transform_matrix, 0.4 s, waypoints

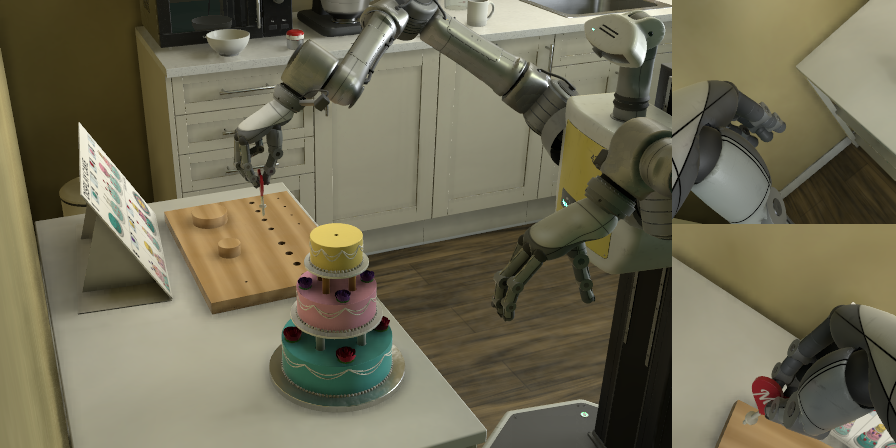R 756 -94 296, 0 0 -100, 100 7 0, 0, tips 17 43 134, 26 60 135, 7 58 135, -11 47 60. L 463 500 344, 0 0 -100, -100 0 0, 104, tips 9 10 133, 25 -112 135, 6 -113 135, -11 -113 131. Base. Camera 956 1390 947, -20 -87 -45, -97 23 -1
right matrix: -0.072 0.997 0.002 0.756 0.997 0.072 0.004 -0.094 0.004 0.003 -1.000 0.296; gripper: 0.000; thumb: 0.017 0.043 0.134; index: 0.026 0.060 0.135; middle: 0.007 0.058 0.135; ring: -0.011 0.047 0.060
left matrix: 0.000 -1.000 0.005 0.463 -1.000 0.000 -0.001 0.500 0.001 -0.005 -1.000 0.344; gripper: 0.104; thumb: 0.009 0.010 0.133; index: 0.025 -0.112 0.135; middle: 0.006 -0.113 0.135; ring: -0.011 -0.113 0.131
base: 0.000 0.000 0.000

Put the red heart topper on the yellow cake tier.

right matrix: -0.020 1.000 0.000 0.706 1.000 0.020 0.002 0.031 0.002 0.000 -1.000 0.359; thumb: 0.019 0.055 0.130; index: 0.025 0.055 0.133; middle: 0.007 0.052 0.132
